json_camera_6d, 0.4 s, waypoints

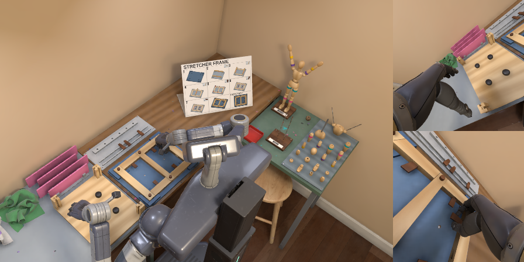R -172 97 1955, 1 58 82, -76 -53 38, 9, tips 17 31 124, 17 64 125, 7 45 63, -11 43 55, -22 42 51. L -423 340 1468, -8 65 76, 76 53 -37, 96, tips 15 12 123, 21 -106 124, 4 -106 125, -13 -107 122, -28 -104 102. Base. Camera 1571, 9 -65 -76
{"right": {"position": [-0.172, 0.097, 1.955], "rotation": [-0.649, 0.624, -0.434, -0.761, -0.527, 0.380], "gripper": 0.009, "thumb": [0.017, 0.031, 0.124], "index": [0.017, 0.064, 0.125], "middle": [0.007, 0.045, 0.063], "ring": [-0.011, 0.043, 0.055], "little": [-0.022, 0.042, 0.051]}, "left": {"position": [-0.423, 0.340, 1.468], "rotation": [0.642, -0.544, 0.540, 0.762, 0.531, -0.371], "gripper": 0.096, "thumb": [0.015, 0.012, 0.123], "index": [0.021, -0.106, 0.124], "middle": [0.004, -0.106, 0.125], "ring": [-0.013, -0.107, 0.122], "little": [-0.028, -0.104, 0.102]}, "base": [0.000, 0.000, 0.000]}

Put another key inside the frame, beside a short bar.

{"right": {"position": [-0.173, 0.090, 1.943], "rotation": [-0.649, 0.625, -0.435, -0.761, -0.526, 0.380], "gripper": 0.011, "thumb": [0.016, 0.029, 0.124], "index": [0.016, 0.065, 0.125], "middle": [0.007, 0.044, 0.068], "ring": [-0.011, 0.042, 0.057], "little": [-0.022, 0.041, 0.052]}, "left": {"position": [-0.423, 0.341, 1.468], "rotation": [0.643, -0.544, 0.540, 0.762, 0.531, -0.371], "gripper": 0.096, "thumb": [0.015, 0.012, 0.123], "index": [0.021, -0.106, 0.124], "middle": [0.004, -0.106, 0.125], "ring": [-0.013, -0.107, 0.122], "little": [-0.028, -0.104, 0.102]}, "base": [0.000, 0.000, 0.000]}
